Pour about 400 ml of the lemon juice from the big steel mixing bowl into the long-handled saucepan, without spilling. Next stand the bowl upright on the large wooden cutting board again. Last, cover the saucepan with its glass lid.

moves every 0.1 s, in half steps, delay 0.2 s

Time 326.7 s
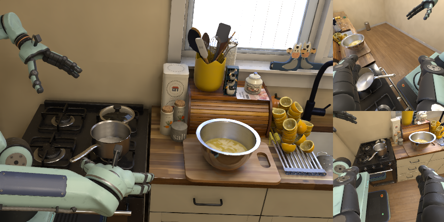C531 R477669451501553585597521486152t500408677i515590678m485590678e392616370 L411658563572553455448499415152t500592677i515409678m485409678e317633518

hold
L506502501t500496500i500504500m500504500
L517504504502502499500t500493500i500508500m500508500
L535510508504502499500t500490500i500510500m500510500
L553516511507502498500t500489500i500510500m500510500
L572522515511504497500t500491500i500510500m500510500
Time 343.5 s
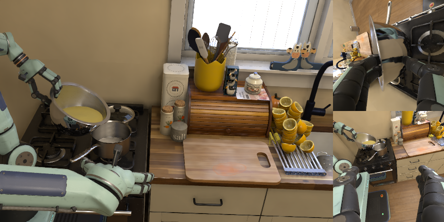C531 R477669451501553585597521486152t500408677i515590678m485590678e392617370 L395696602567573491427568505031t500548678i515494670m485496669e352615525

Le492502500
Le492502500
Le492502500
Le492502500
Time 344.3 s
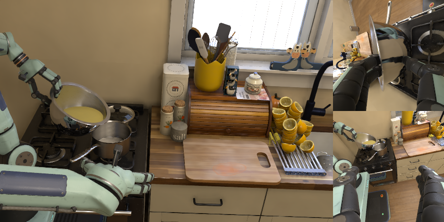C531 R477669451501553585597521486152t500408677i515590678m485590678e392616370 L395696602567573491427568505031t500548678i515494670m485496669e352615524

L507488498499500496500e495500495
L509486498499500498500e498500493
L511482497500502500500e500498492
L515480497500502500500e502498490
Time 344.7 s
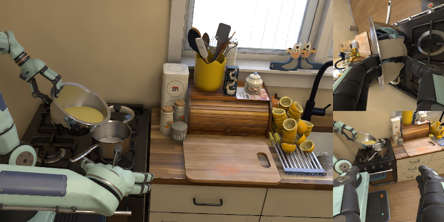C531 R477669451501553585597521486152t500408677i515590678m485590678e392616370 L396695602566575491425566505031t500548678i515494670m485496669e352615524

L517478498500500502500e502498490
L517478496499500504500e504498491
L519476496501500504500e504496491
L521478497501500504500e506498493
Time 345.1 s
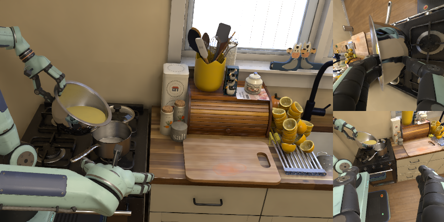C531 R477669451501553585597521486152t500408677i515590678m485590678e392617370 L400693602560580492420560505031t500548678i515494670m485496669e354614522

L521478497499500504500e507498496
L521478497499500506500e507498498
L523478497501500504500e504498499
L521480497501502504500e504498501
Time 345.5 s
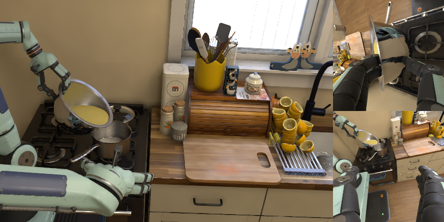C531 R477669451501553585597521486152t500408677i515590678m485590678e392616370 L404690602552585492415552505031t500548678i515494670m485495669e357613521

L517482496500502502500e505500503
L515482497500500502500e505500503
L513484497500500500500e501500502
L511486497500500498500e500500502
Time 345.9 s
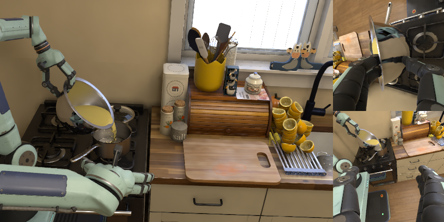C531 R477669451501553585597521486152t500408677i515590678m485590678e392616370 L408688602544589492411545506030t500547678i515494670m485495669e359613521

L507488498499500496500e499500504
L502488499499500496500e497500503
Le496502501
hold
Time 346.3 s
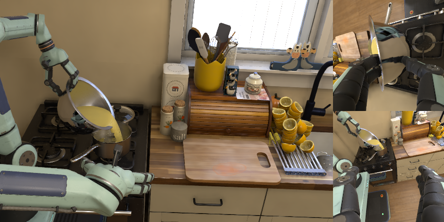C531 R477669451501553585597521486152t500408677i515590678m485590678e392616370 L410687601540591492409541506030t500547678i515493670m485495669e361612521

L499490498501500494500
hold
hold
L496492499499500494500
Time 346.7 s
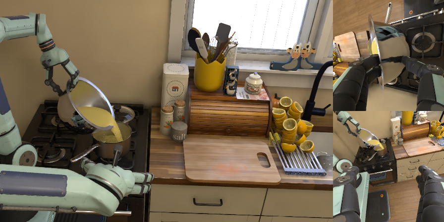C531 R477669451501553585597521486152t500408677i515590678m485590678e392616370 L410686601540591493409540506030t500547678i515493670m485495669e361613521

hold
hold
L499490498499500496500
hold
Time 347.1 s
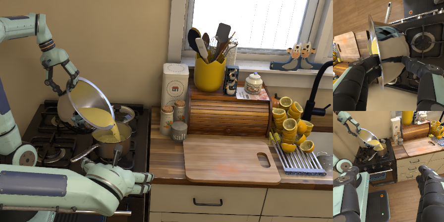C531 R477669451501553585597521486152t500408677i515590678m485590678e392616370 L410687602540592493409540506030t500546678i515493670m485495669e361613521

hold
hold
hold
hold
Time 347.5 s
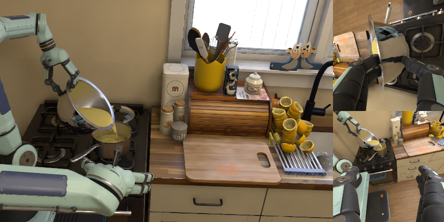C531 R477669451501553585597521486152t500408677i515590678m485590678e392616370 L410686601539592492408539506030t500546678i515493670m485495669e361613521

hold
hold
hold
hold
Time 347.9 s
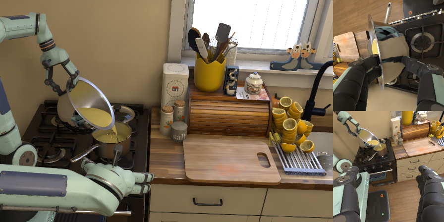C531 R477669451501553585597521486152t500408677i515590678m485590678e392616370 L410686601539592492408539506029t500546678i515493670m485495669e361613521

hold
hold
hold
hold
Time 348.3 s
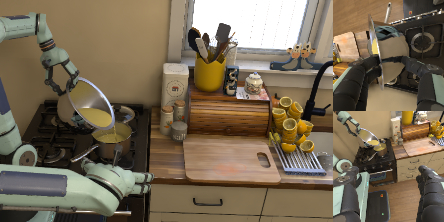C531 R477669451501553585597521486152t500408677i515590678m485590678e392616370 L410686601539592492408540506029t500546678i515494670m485495669e361613521

hold
hold
hold
hold
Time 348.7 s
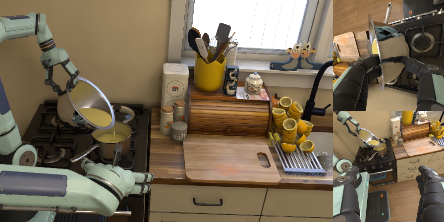C531 R477669451501553585597521486152t500408677i515590678m485590678e392616370 L410686601539592492408540506029t500546678i515494670m485495669e361613521

hold
hold
L498492500
L496494499500500492500
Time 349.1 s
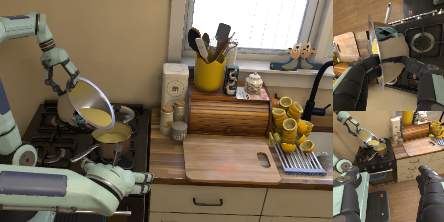C531 R477669451501553585597521486152t500408677i515590678m485590678e392616370 L410686601539592492408540506029t500546678i515493670m485495669e361613521

L492496500500500490500
L486496499501500488500
L480496499500500484500
L473496500500500482500
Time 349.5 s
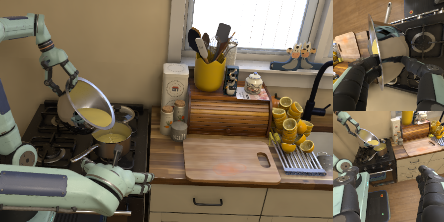C531 R477669451501553585597521486152t500408677i515590678m485590678e392616370 L409687602541591492409541506029t500546678i515493670m485495669e360613521

L467498500499500477500
L463498501501500471500
L461500501500500467500
L459500500500498467500
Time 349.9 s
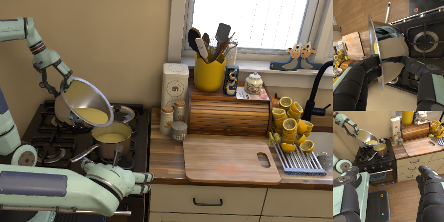C531 R477669451501553585597521486152t500408677i515590678m485590678e392616370 L404688602551586493414551506029t500546678i515494670m485495669e357613520

L461502499498498465500
L465506500499500463500
L473510500499500461500
L482512500497500460500
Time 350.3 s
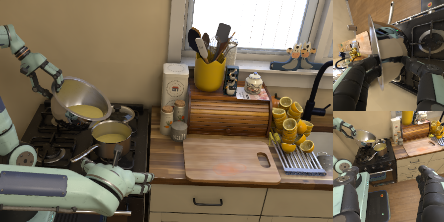C531 R477669451501553585597521486152t500408677i515590678m485590678e392616370 L396689602567574493426568506029t500546678i515493670m485495669e351615521

L499510498497500460500
L518512494499500463500
L543510494498500467500
L563506493497502470500e500502527
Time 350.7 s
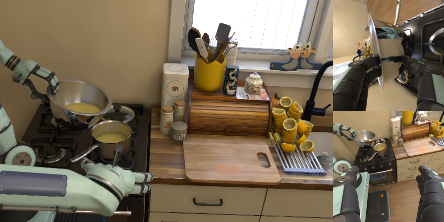C531 R477669451501553585597521486152t500408677i515590678m485590678e392616370 L395693602582556492444583505030t500546678i515494670m485495669e344618526

L584502492498502475500e514496526
L596502492499502479500e517496523
L603498490500502484500e518496521
L605494490499502485500e522494520
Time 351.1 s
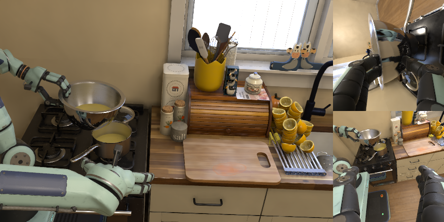C531 R477669451501553585597521486152t500408677i515590678m485590678e392616370 L410696601589544490456590505030t500547678i515494670m485495669e344619531

L607494491e524494520
L608494489499502487500e527496525
L608494489e528498527
L608492489499502487500e532498530
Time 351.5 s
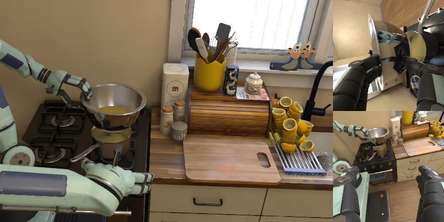C531 R477669451501553585597521486152t500408677i515590678m485590678e392616370 L432697600590541489459591506030t500547678i515494670m485495669e350617536

L607492491e537498534
L607492491499502487500e542498537
L607492491
L608492489499502487500
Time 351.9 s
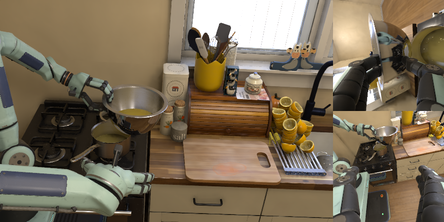C531 R477669451501553585597521486152t500408677i515590678m485590678e392616370 L458697598591540487461592506030t500547678i515494670m485495669e361617544

L608492489
L608492489499502487500
L609490491
L609490491499502487500
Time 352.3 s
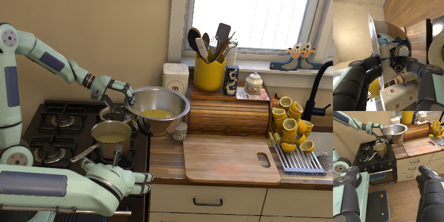C531 R477669451501553585597521486152t500408677i515590678m485590678e392616370 L478698597591539485462592507030t500547678i515494670m485495669e369617550

L608492489497502487500
L608496489
L608500489499502487500
L606504489
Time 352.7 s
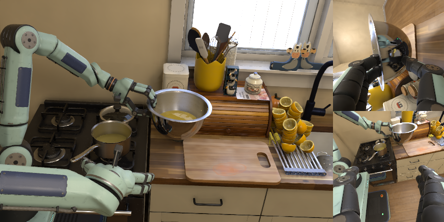C531 R477669451501553585597521486152t500408677i515590678m485590678e392616370 L501699595591537483464593506030t500547678i515494670m485495669e384619556

L605510490499502485500
L601518491
L599528491499502487500
L593538492
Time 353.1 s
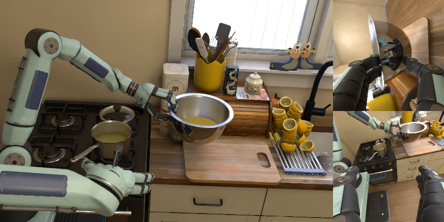C531 R477669451501553585597521486152t500408677i515590678m485590678e392616370 L523703594592535482465593507030t500547678i515494670m485495669e402624560

L584544492
L576548492498502489500
L563548493
L550548496
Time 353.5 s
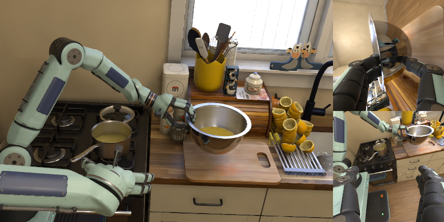C531 R477669451501553585597521486152t500408677i515590678m485590678e392616370 L542714592592535481466594508030t500547678i515494670m485495669e421632563

L536542496
L524534495
L513526497
L506520499
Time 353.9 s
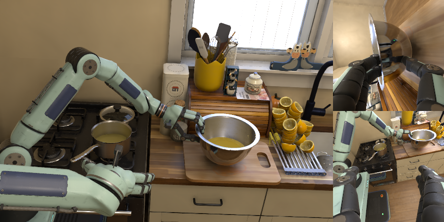C531 R477669451501553585597521486152t500408677i515590678m485590678e392616370 L552726591591535480466594508030t500547678i515494670m485495669e433642565

L502514500
L500506498
L501502496498502489500
L499502498
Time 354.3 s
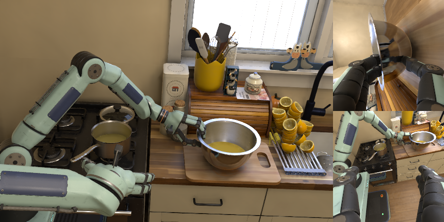C531 R477669451501553585597521486152t500408677i515590678m485590678e392616370 L553731592592535481466594508030t500547678i515494670m485495669e437646567

L500502498498500491500
L500500498
hold
hold
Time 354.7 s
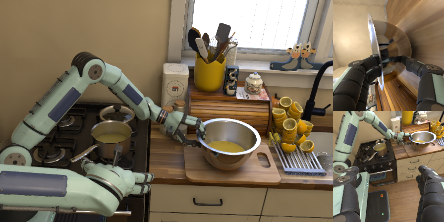C531 R477669451501553585597521486152t500408677i515590678m485590678e392616370 L553732592592533480468594508029t500546677i515494669m485495669e438647567

Lt500509500i500488505m500489505
Lt500522499i500490502m500490502
Li500488503m500488503
L498508500501500504500t500521498i500489502m500489502
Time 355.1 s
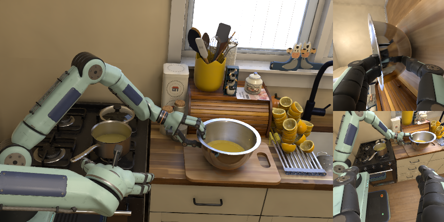C531 R477669451501553585597521486152t500408677i515590678m485590678e392616370 L553732591592532480468595508036t500548677i515490672m485491671e438647567

Lt500509499i500485505m500484505
Lt500499500i500484505m500484505
Lt500494501i500484504m500484504
Lt500494501i500485502m500484503
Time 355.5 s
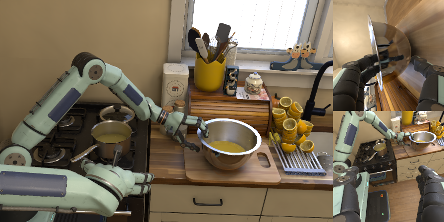C531 R477669451501553585597521486152t500408677i515590678m485590678e392616370 L553732591592534480467594508074t500571676i515475676m485476675e438647567

Lt500496500i500486501m500485502
Li500487500m500486501
Li500491500m500490500
hold
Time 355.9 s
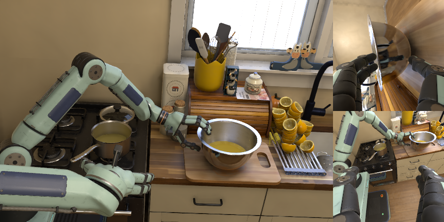C531 R477669451501553585597521486152t500408677i515590678m485590678e392616370 L553732591592534480467594508085t500565677i515457679m485457679e438647567

L500498502t500495500i500503500m500503500
L493490502t500491500i500505500m500506500
L485482503t500489500m500509500
L477472503t500488500i500505500m500505500
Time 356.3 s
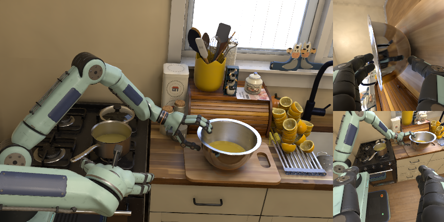C531 R477669451501553585597521486152t500408677i515590678m485590678e392616370 L553732591592534480467594508087t500562677i515452679m485452678e438647567

L470460505t500488500i500505500m500505500
L465442508t500488500i500505500
L461426507t500498500i500504499m500505499
L462410505t500491498i500510498m500509498
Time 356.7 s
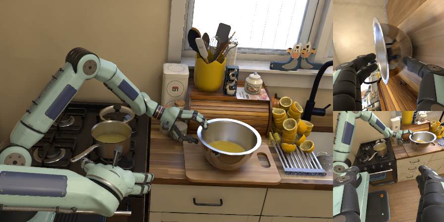C531 R477669451501553585597521486152t500408677i515590678m485590678e392616370 L548725592592534480467594508067t500548677i515458679m485459679e433642567

L464402506t500498500i500501500m500500499
L460400513496498499500t500495500i500502500m500501500
L452410519492494500500t500500501i500496501m500496501
L441440531485486503500
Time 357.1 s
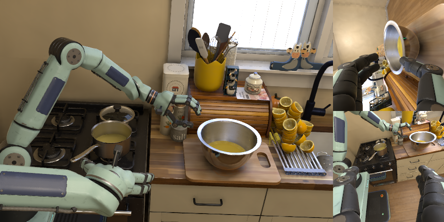C531 R477669451501553585597521486152t500408677i515590678m485590678e392616370 L540706594592534481467594508054t500541676i515464678m485464677e421632564

L434472544478480505500t500501500
L432494549476476506500
L434502552474474506500m500499500
L435502548474474506500
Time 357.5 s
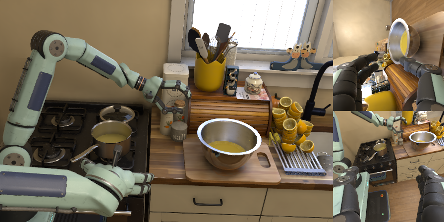C531 R477669451501553585597521486152t500408677i515590678m485590678e392616370 L527696601593534487465593492057t500541677i515461678m485461678e407625561

L435504548474474506500
L436504550476474506500
L436504550476474506500
L436504550474474506500
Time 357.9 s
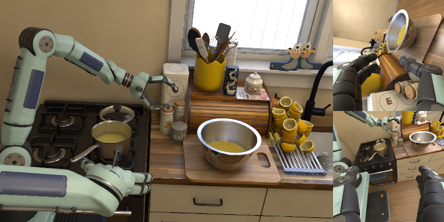C531 R477669451501553585597521486152t500408677i515590678m485590678e392616370 L513696612593536499465588468058t500541676i515461678m485461678e398623560

L435504548474474506500
L434504550476472506500
L437502548476472506500
L437502548474474506500
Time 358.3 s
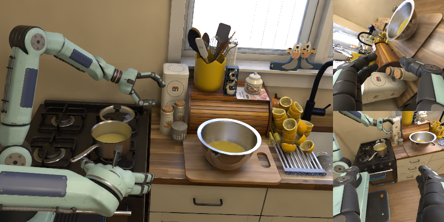C531 R477669451501553585597521486152t500408677i515590678m485590678e392616370 L498698624590542511471577443058t500541676i515461678m485461678e388620558

L436506550474474506500
L436510552476474506500
L436512550476474506500
L436520550474474506500
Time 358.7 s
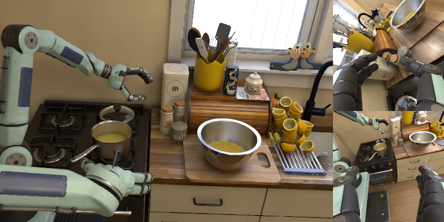C531 R477669451501553585597521486152t500408677i515590678m485590678e392616370 L486699634586547519480565427058t500541676i515461678m485461678e384620557

L437528548474474506500
L436538550474472506500
L436544550476472506500
L436552550476474506500
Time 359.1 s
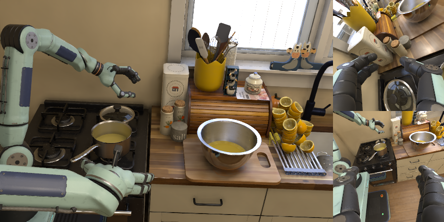C531 R477669451501553585597521486152t500408677i515590678m485590678e392616370 L472704644580555525493550414058t500541676i515461678m485461678e384620558

L438558551476474506500
L438564551476474506500
L439566547476474505500
L446558543478478505500
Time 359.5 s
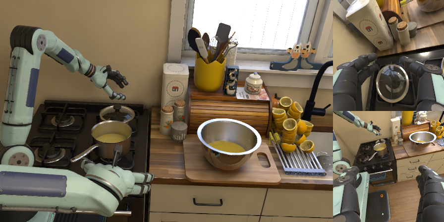C531 R477669451501553585597521486152t500408677i515590678m485590678e392616370 L458715655572563529509533406058t500541676i515461678m485461678e389622562

L457548535483482504500
L470534524489486503500
L480522516493490502500
L490508508
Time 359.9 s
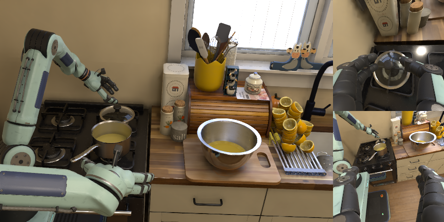C531 R477669451501553585597521486152t500408677i515590678m485590678e392616370 L448727663566569529522519404058t500541676i515461678m485461678e397628569

hold
hold
hold
L504504501
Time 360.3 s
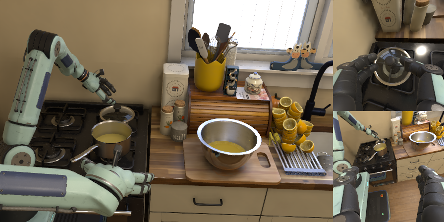C531 R477669451501553585597521486152t500408677i515590678m485590678e392616370 L446729665564571530525517405058t500541676i515461678m485461678e399630571

L509510504
L515522508
L520530511
L521540513
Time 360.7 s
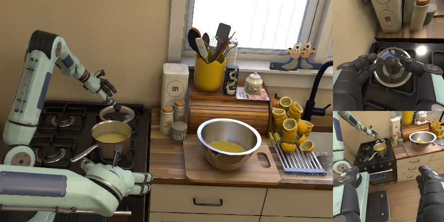C531 R477669451501553585597521486152t500408677i515590678m485590678e392616370 L447731666564571530525517405058t500541676i515461678m485461678e400630572

L522544511
L515544508
L507538506
L501526502
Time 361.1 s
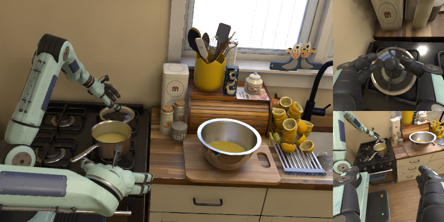C531 R477669451501553585597521486152t500408677i515590678m485590678e392616370 L451739668564571529525517405058t500541676i515461678m485461678e405635577

L502516499
L500508498
hold
hold
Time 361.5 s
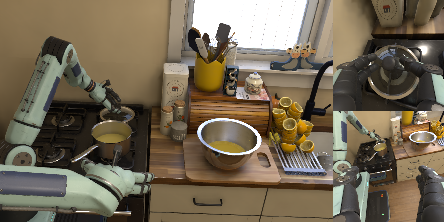C531 R477669451501553585597521486152t500408677i515590678m485590678e392616370 L452744668564571530525517405058t500541676i515461678m485461678e408638579

hold
Lt500496502m500503501
Lt500493501m500508499
Lt500493500
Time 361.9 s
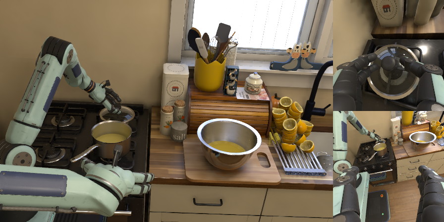C531 R477669451501553585597521486152t500408677i515590678m485590678e392616370 L452745668564571530525517405058t500541677i515461678m485461678e408639580

Lt500491499m500508499
Lt500491499m500507499
Lt500492499m500507499
Lt500492499m500507499
